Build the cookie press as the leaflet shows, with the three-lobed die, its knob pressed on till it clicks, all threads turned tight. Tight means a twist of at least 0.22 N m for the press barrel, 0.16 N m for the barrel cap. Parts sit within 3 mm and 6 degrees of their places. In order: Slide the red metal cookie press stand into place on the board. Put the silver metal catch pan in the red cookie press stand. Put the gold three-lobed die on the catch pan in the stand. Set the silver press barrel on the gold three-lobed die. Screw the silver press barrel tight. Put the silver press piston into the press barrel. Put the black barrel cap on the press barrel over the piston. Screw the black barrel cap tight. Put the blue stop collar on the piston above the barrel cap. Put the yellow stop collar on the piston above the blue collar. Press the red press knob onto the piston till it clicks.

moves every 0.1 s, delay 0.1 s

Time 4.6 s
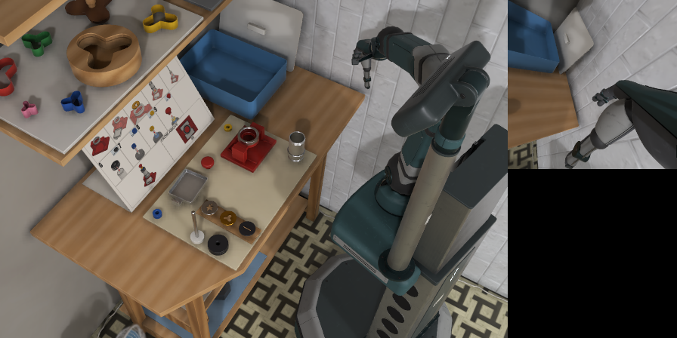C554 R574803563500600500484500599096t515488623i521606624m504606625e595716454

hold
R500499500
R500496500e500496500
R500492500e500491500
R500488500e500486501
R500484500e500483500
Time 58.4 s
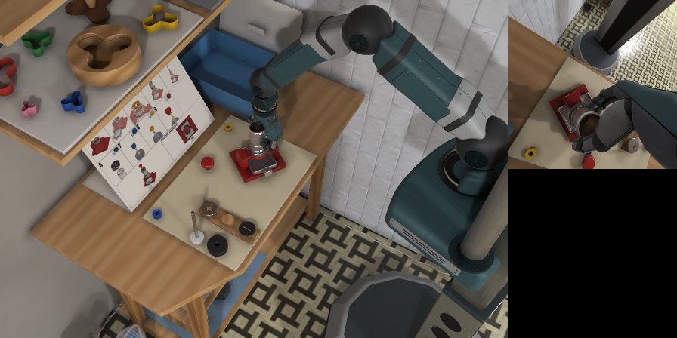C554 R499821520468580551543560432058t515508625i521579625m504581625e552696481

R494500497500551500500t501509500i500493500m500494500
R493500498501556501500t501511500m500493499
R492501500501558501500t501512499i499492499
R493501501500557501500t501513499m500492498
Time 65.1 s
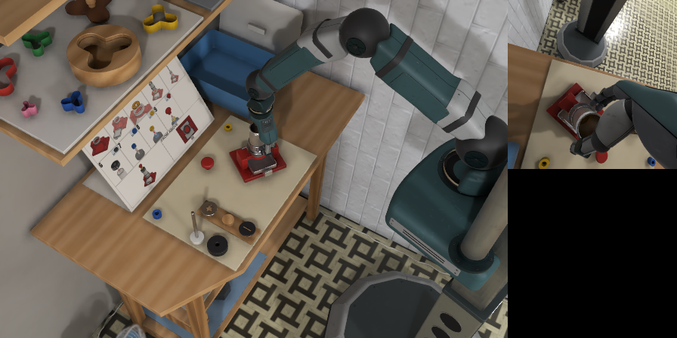C554 R499822520463580548549560437073t515503624i521591626m504590625e552696481

R501500501500490500500t500505500i500496500m500495500
Rt500504500i500496500m500495500
Rt499499500i500496500m500495500
Ri500496500m500495500
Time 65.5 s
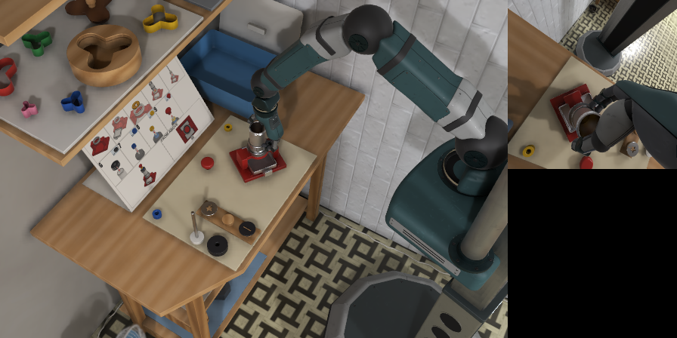C554 R499822520456580541558560446062t516507624i521584626m504583625e553696482

Ri500496500m500495500
Ri500495500m500495500
Ri500495500m501500500
Ri500495500m500501500
Rt500504500i500499500m500498500
Rt500508500i500496499m500497499
R499499500500502500500
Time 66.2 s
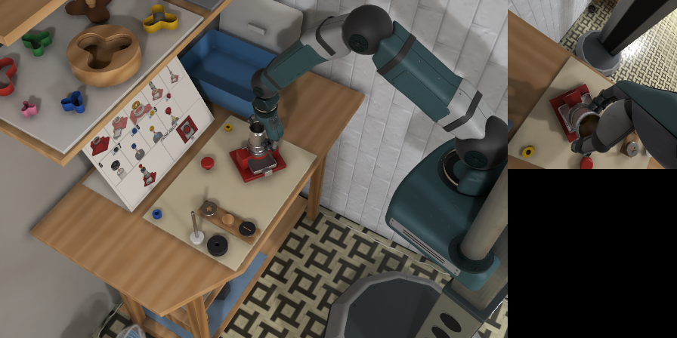C554 R499822520456580541558560446059t515506624i521580626m504580625e553696482

R498500499500516500500t500508500i500494499m500495499
R497500497500533500500t500508500i500493500
R495500497500547500500t501509500m500494500
R493500497500555500500t501510499i500493499m500494499
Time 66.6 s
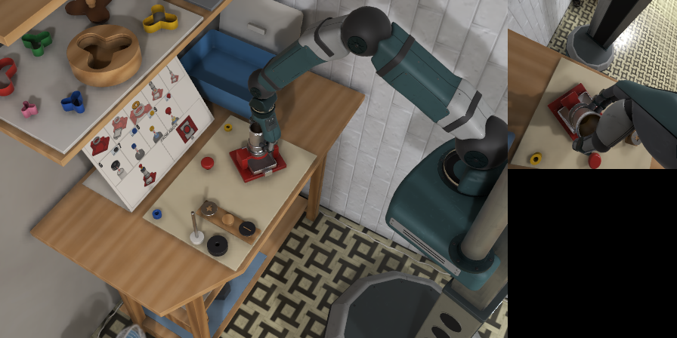C554 R499822520478580556530560426057t514507624i521578626m504580625e551698481

R492500499501557501500t502512500i499492499
R493501501501558501500
R493501502501558501500t501513500i499491499m500492499
R494501504500558501500t501514499i500490499
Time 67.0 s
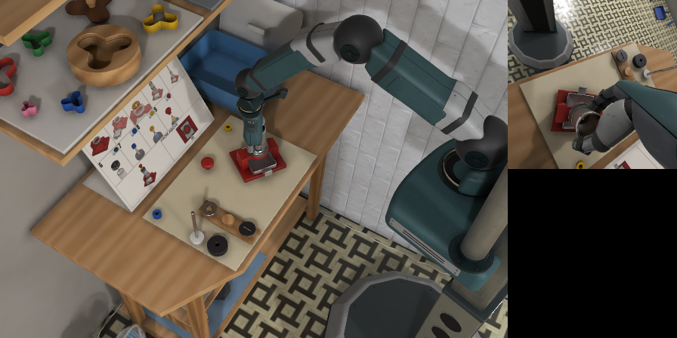C554 R498822519523580556470560426056t515508625i521578625m504580625e548704482

R495500506500558500500t501516499
R496500507500558500500
R498501507500557501500
R499501508500558501500
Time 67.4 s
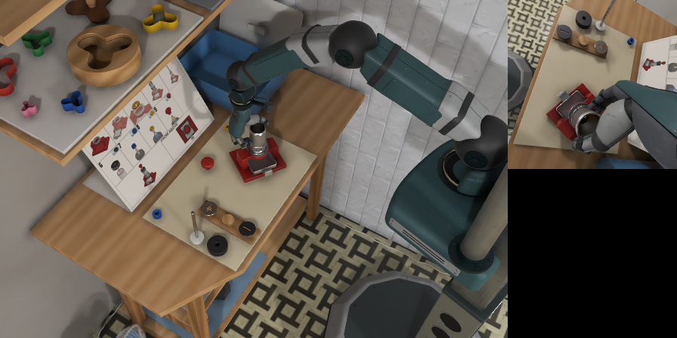C554 R496822520557580519424560475056t515508625i522578625m504580625e548709485

R501501508500558500500
R503501508499558500500
R504501507499558500500
R506501506499558500500
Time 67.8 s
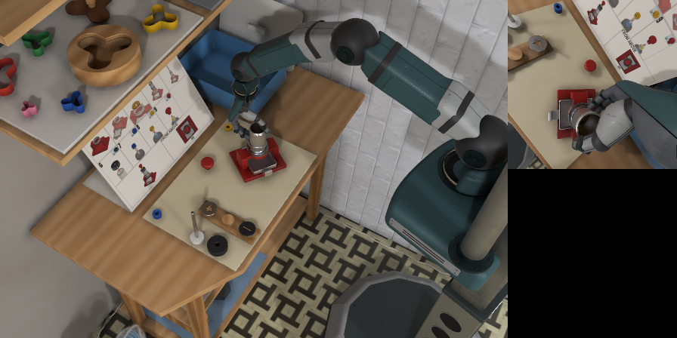C554 R496822521547580463437559550056t515508625i522578625m504580625e550709489

R507501505499558499500
R508501504499557499500
R508501502499558500500
R508501500499558500500
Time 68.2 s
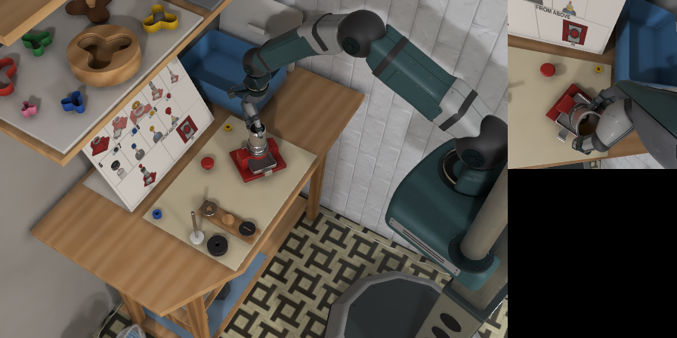C554 R497822522501580440497560580056t516508625i522578625m504580625e554704490

R508501498499558499500
R508501497499558499500
R507501495499558499500
R505500494499557499500
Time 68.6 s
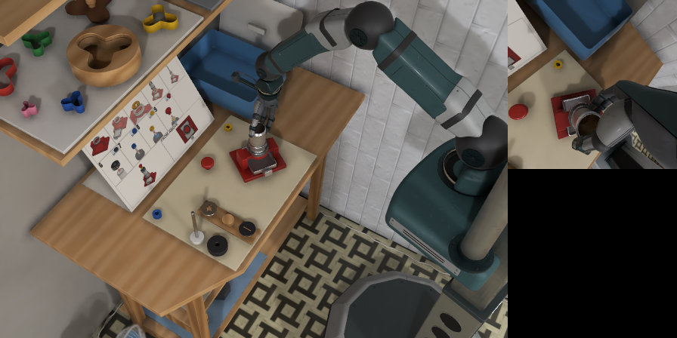C554 R498822522455580460559560553056t516508625i522578625m504580625e556698489

R504501493499557500500
R502501493500557500500
R501501493500552500500
R499500494500545500500t500512499i499492499m501494499
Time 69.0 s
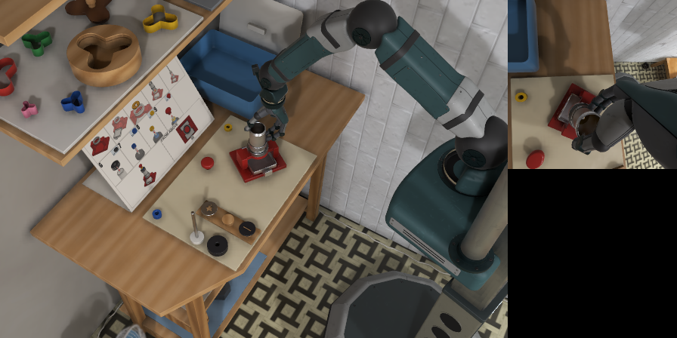C554 R499822521440580501580560499056t516508625i522578625m504580625e555696485

R499500496500528500500t500505500i500497500m500498500
Rt500499500i500501500m500501500
Rt500497500i500503500m500503500
Rt500496500i500504500m500505500
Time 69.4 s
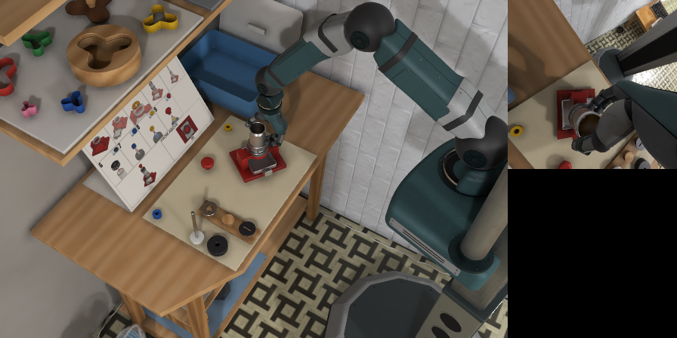C554 R499822521444580521575560472058t516507625i522579626m504580625e554696483

hold
Rt500499500
Rt500503500i500505500m500503500
R500500501500498500500t500499500i500509500m500506500
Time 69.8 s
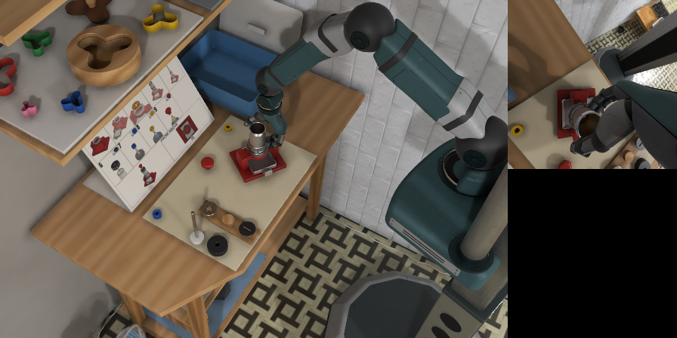C554 R499822521444580521575560472065t516504625i522583626m504585625e554696483

R500500502500486500500
R500500504500470500500i499504500
R500500506500458500500
R499500506500452500500
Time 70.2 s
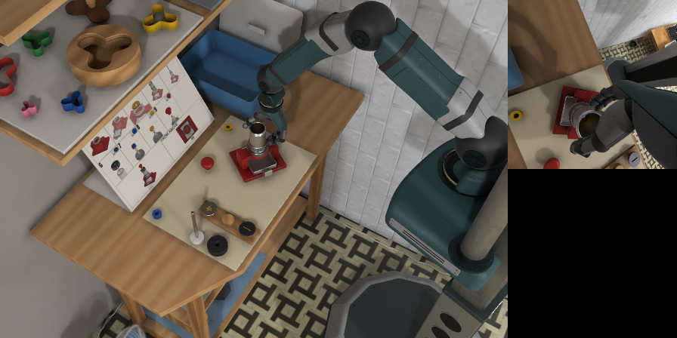C554 R499822521440580497580560504073t516503625i521591626m504590625e555696485

R498500505500450500500t499500500
R497500505500449500500
R496500504500449501500
R495500503500449501500
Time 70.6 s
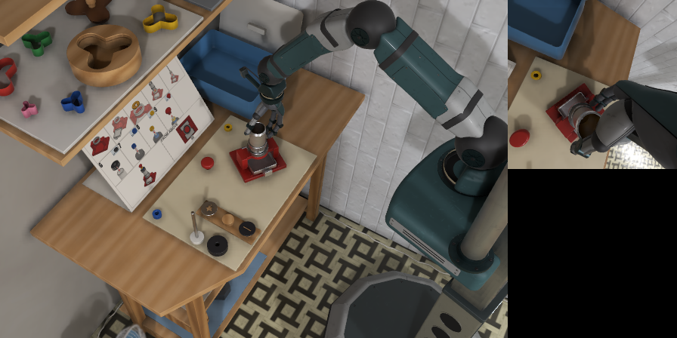C554 R498822522459580456555560558073t515503625i521591626m504590625e556699489

R495500502500453500500
R495500502500461500500
R498500501500476500500
hold
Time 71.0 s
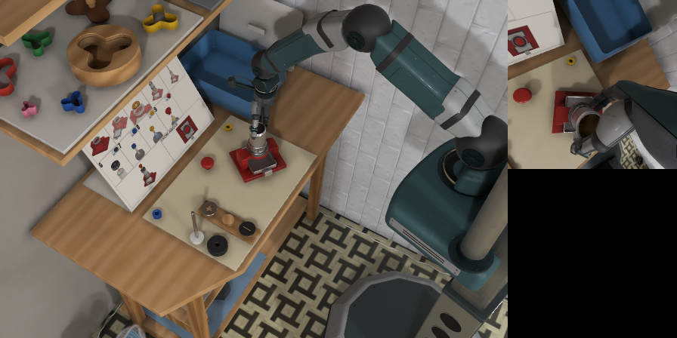C554 R497822522489580441515560578073t515503625i521591626m504590625e554703491

hold
R500500499
hold
hold
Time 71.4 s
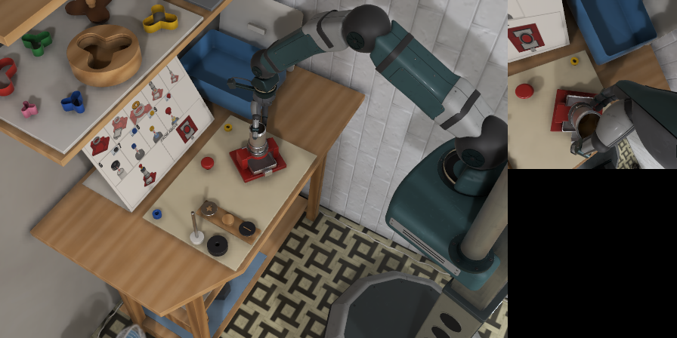C554 R497822522489580441515560578073t515503625i521591626m504590625e554703490

Rt500504500i500497500m500495500
hold
Rt500504500i500497500m500495500
Rt500504500i500496500m500495500
Rm500495500
